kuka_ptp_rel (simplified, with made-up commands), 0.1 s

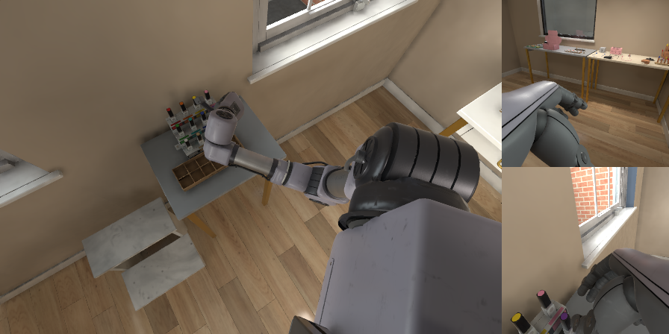R joints 0 15 100 -36 -83 129, 462 -498 993, 61 -26 -74, -39 -92 0, 26, tips 15 27 124, 22 67 125, 5 67 125, -11 40 65, -27 37 58. L joints 4 5 105 -40 -75 103, 515 413 1033, 63 9 -77, 3 -100 -9, 96, tips 15 12 123, 26 -105 124, 5 -106 125, -16 -106 122, -40 -102 103. Torso joints 645. Base. Camera 181 -55 1654, 14 -37 -92, -94 -35 0

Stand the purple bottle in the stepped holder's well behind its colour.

R: PTP_REL {A1 -6.78, A2 1.53, A3 5.60, A4 2.16, A5 4.08, A6 -1.71}
R: GRIP(26.0)
L: PTP_REL {A1 0.08, A2 0.01, A3 -0.06, A4 0.01, A5 0.01, A6 0.01}
